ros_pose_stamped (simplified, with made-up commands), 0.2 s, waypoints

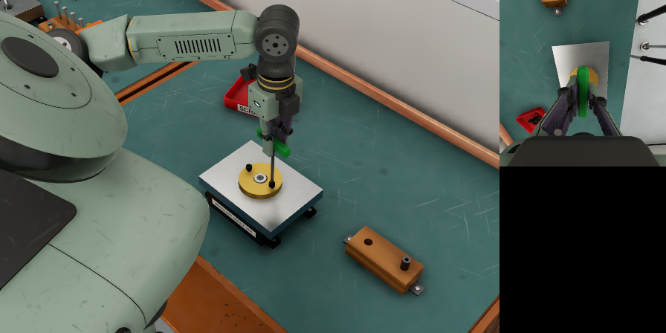R 586 -60 204, -1 0 -100, -94 34 1, 14. Base. Camera -151 -450 1006, 60 36 -72, 51 -86 -1
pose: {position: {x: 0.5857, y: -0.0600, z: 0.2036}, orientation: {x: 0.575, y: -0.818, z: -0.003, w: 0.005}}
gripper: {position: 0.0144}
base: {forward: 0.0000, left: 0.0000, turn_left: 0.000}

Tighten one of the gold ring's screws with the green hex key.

pose: {position: {x: 0.5860, y: -0.0597, z: 0.2031}, orientation: {x: 0.716, y: -0.698, z: -0.001, w: 0.005}}
gripper: {position: 0.0000}
